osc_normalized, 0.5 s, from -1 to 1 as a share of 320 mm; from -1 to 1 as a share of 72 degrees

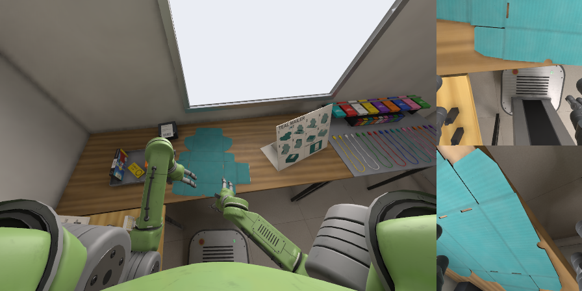R 325 -16 83, 47 19 -86, -81 48 -34, 126, tips 18 -74 147, 18 74 147, -18 74 147, -18 -74 147. L 348 173 203, 0 0 -100, 0 -100 0, 126, tips 18 74 147, 18 -74 147, -18 -74 147, -18 74 147. Base. Camera 103 -2 833, 57 -1 -82, -2 -100 0

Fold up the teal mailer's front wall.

[-0.010, -0.127, 0.056, -0.248, -0.037, 0.179, -1.00, 0.000, 0.000, 0.000, 0.000, 0.000, 0.000, 0.000, 0.000, 0.000, 0.000, 0.000, 0.000, 0.000, 0.000, 0.000, 0.000, 0.000, 0.000, -1.00, 0.000, 0.000, 0.000, 0.000, 0.000, 0.000, 0.000, 0.000, 0.000, 0.000, 0.000, 0.000, 0.000, 0.000, 0.000]
